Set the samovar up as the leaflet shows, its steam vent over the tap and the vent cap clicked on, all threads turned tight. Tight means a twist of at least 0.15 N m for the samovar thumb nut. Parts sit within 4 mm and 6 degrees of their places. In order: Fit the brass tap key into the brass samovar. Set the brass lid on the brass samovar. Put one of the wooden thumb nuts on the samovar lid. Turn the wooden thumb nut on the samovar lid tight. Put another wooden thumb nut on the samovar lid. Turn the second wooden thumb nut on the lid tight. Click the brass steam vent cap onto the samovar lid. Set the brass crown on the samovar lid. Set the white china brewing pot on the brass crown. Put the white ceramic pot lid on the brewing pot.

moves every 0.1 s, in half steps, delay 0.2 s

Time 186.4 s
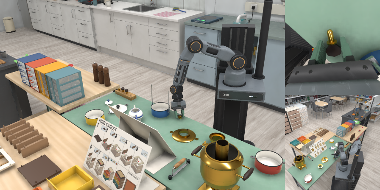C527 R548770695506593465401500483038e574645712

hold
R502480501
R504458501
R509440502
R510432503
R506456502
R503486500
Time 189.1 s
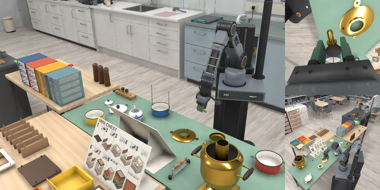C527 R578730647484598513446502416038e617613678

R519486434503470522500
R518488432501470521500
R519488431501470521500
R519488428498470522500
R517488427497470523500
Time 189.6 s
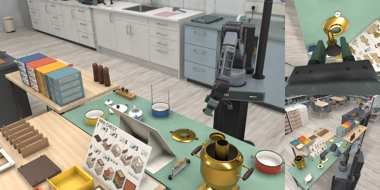C527 R583727628461592508473497404038e625615671

R517490427497470523500
R518492425497470523500
R517492424494470523500
R515492423494472523500
R515494423494472523500
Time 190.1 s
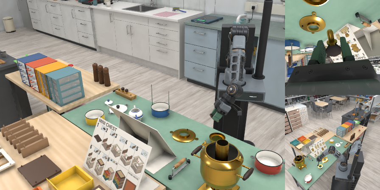C527 R587724607441581491503491400038e632619663

R516496421491470524500
R516496421491470524500
R514498422491472524500
R515500420491472524500
R513502419491472524500
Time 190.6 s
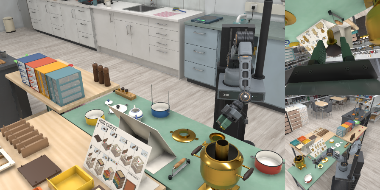C527 R592723583430562466535489407038e636627655

R512502420490472525500
R511506422490472525500
R511508422490472525500
R510510423489474524500
R507512424487474526500
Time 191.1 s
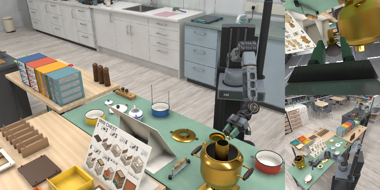C527 R595724562429544445558493419038e638639645

R506514425487474526500
R505516433489476524500
R501514450489482520500
R499510469492488514500
R497504485
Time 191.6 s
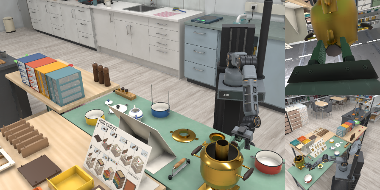C527 R597727543435521427575501434038e637657639

hold
hold
hold
hold
hold
R499512504
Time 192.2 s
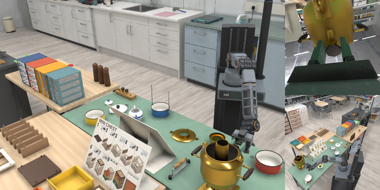C527 R596728541437519425577502436038e636660638

R499524507
R499526504499500502500
R500524503
R502522501
R500522500
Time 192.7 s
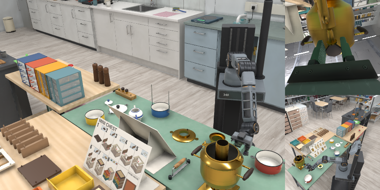C527 R596733542436518425577502436038e636664637

R500522500
R500522500
R500516500
R499514502
R500508500
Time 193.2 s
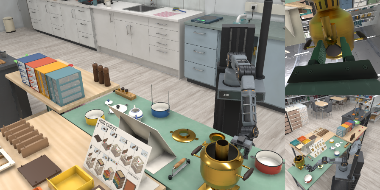C527 R596739542436518425577502436038e636669636

hold
hold
R500502500
hold
R500504500
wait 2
R500504500501500498515
hold
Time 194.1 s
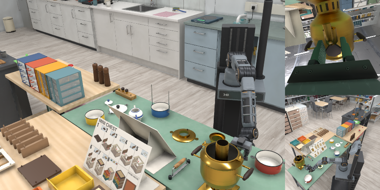C527 R596740542436518425576502436038e636670636

hold
hold
hold
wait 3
R507492508
R513482516
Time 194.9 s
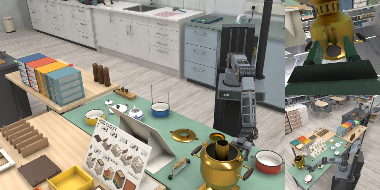C527 R596741542436518425577502436053e636670636

R523470523
R526466531500502497500
R519466538497510488500
R509470540496518476500
R496478543497524472500
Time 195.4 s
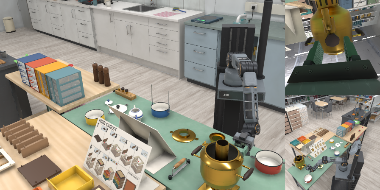C527 R601734548436519426576500435053e639657638

R490482545497526472500
R486486547495526473500
R483490548496526476529
R479492549496528476500
R477494548496530476533
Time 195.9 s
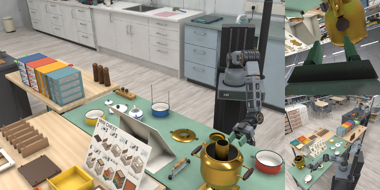C527 R600729561427533440557479420053e641645643

R477498548495530478500
R476500547495530478500
R474500546495530478500
R476500547495530478500
R476502547495530481500
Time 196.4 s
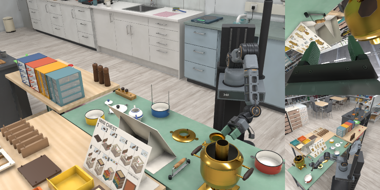C527 R594728575422547459527465410080e639637647

R474504546495530481500
R472506544495530481500
R471504546495530481500
R474506546495530481500
R474508546496532482500
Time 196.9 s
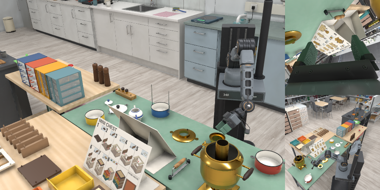C527 R587729588423560478493458410086e634632650

R472508544496532482500
R472508542494530482500
R474510543494530482500
R474510543495532481500
R472512544495532481500
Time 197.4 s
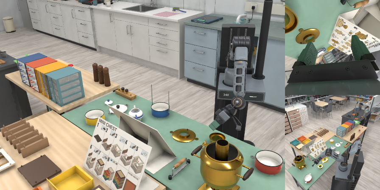C527 R580731600431573496460457419086e628630654

R471514543494530482500
R471514543495530483500
R472514542494530482500
R472516542492532481500
R472518542494530482500
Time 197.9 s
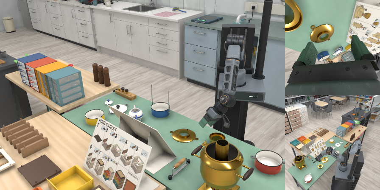C527 R572735612446584510431463438086e620629657

R472518542494530482500
R471520540492530481500
R469522542492530481500
R469524542491530483500
R468526541489528481500
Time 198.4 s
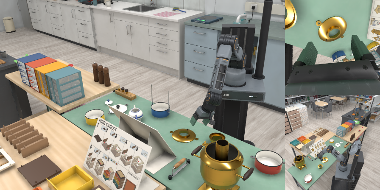C527 R564740624466593516410473464086e611630662

R468528541489528481500
R468532541488528483500
R466536540485528483500
R463542540484528482500
R463544537484526482500
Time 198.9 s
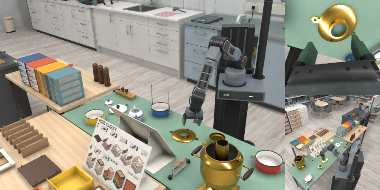C527 R556748636487598512401487493086e599635668

R471540530487520487500
R479532519491514493500
R490518510492508497500
hold
R502500501500500500500
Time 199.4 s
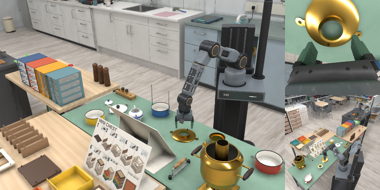C527 R548759644500600501401500514086e589642673

hold
R500502497
R500516490
R502530484
R501536486
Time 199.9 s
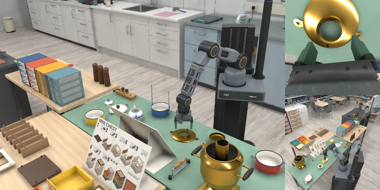C527 R548759643500600500401500514086e589643672

R500534490
R501530496
R500526500
R500516500
hold
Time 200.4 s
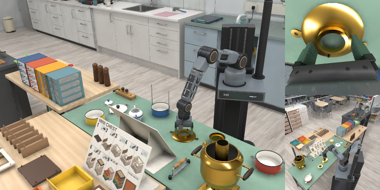C527 R548769641500600500401500514086e587651669

R500500500
hold
R500500500500500500460
R500500500500500500460
R500500500500500500460
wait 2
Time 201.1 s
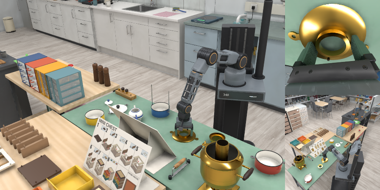C527 R548770640500600500401500514085e587651669

R500500500500500500460
R500500500500500500490
R500500500500500500490
R500500500500500500490
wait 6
R500484500
R500466500
R500444500
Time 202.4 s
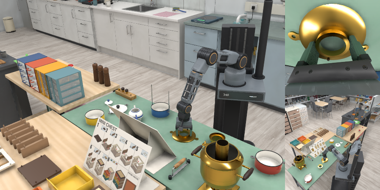C527 R548770641500600500401500514075e587650669

R500432500
R500454500
hold
hold
hold
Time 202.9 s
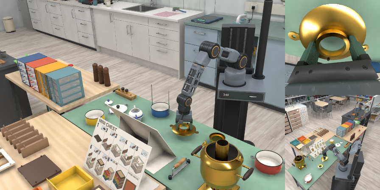C527 R548757641500600500401500514075e590642672

R500498500
R496488499500502500500
R491474498500506500500
R482450496500514500500
R472422496500520500500
